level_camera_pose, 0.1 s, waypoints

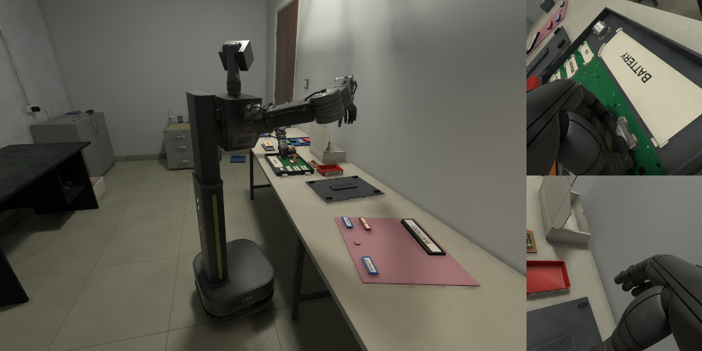R 380 232 1128, 0 100 0, 59 0 80, 81, tips 13 -10 103, 18 89 104, 3 90 105, -11 90 102, -24 88 86. L 129 554 1551, 0 100 0, -20 0 98, 1, tips 16 -30 90, 15 -51 91, 5 -36 63, -8 -34 56, -18 -33 50. Base. Camera 572, 0 41 91, 100 -1 0
R595558532500600500559500580081t500500500i500500500m500500500r500500500l500500500 L532638638500600500480500598001t500500500i500500500m500500500r500500500l500500500 B500500500

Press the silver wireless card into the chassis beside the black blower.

R595558532501600500560500580081 L532640638500600500479500598015t498507504i496487506l500500499 B500501500
